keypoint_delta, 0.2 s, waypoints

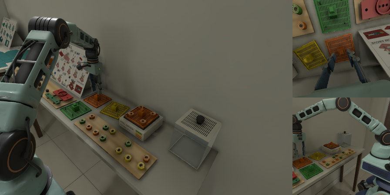R -276 518 863, 1 100 0, -82 1 58, 44. Base. Camera 1401, 4 54 84, 100 -8 0

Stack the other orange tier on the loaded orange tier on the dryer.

R502537501 B500500500
